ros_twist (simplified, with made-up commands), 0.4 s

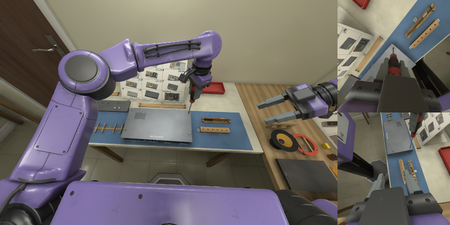R 361 -332 258, 2 71 -71, 100 -3 0, 55. L 496 -103 206, 0 -1 -100, -87 -49 0, 30. Base. Head 2 55. Camera 121 3 589, 57 2 -82, 4 -100 0

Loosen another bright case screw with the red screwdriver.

right_twist: {linear: {x: 0.000, y: 0.000, z: 0.000}, angular: {x: 0.00, y: 0.00, z: 0.00}}
right_gripper: {position: 0.055}
left_twist: {linear: {x: 0.007, y: 0.006, z: 0.000}, angular: {x: -0.01, y: 0.02, z: 2.24}}
left_gripper: {position: 0.000}
cmd_vel: {linear: {x: 0.000, y: 0.000}, angular: {z: 0.000}}
head: {pan: 0.00, tilt: 0.00}
